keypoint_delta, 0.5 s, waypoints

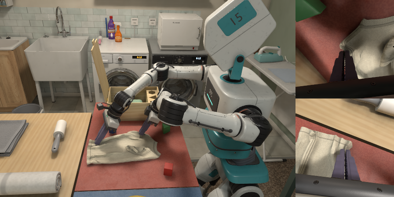R -222 753 873, -48 87 -12, -29 -3 96, 3. L -7 746 946, -41 91 11, -4 10 -99, 3. Base. Camera 773, 2 50 87, 100 -3 0

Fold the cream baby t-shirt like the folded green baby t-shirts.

R505492489491498517494496508 L505483484496497514493495505 B500500500
